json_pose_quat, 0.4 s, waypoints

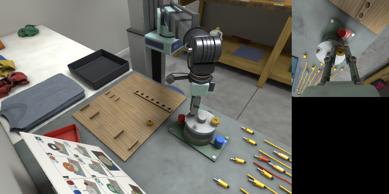R 577 -559 123, 0 0 -100, -55 84 0, 27. Camera 762 -977 581, -53 51 -68, 73 68 -6
{"arm": {"position": [0.577, -0.559, 0.123], "rotation": [0.000, -0.287, 0.958, 0.001], "gripper": 0.027}}

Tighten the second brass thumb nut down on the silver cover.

{"arm": {"position": [0.577, -0.560, 0.123], "rotation": [-0.001, 0.235, 0.972, -0.001], "gripper": 0.018}}
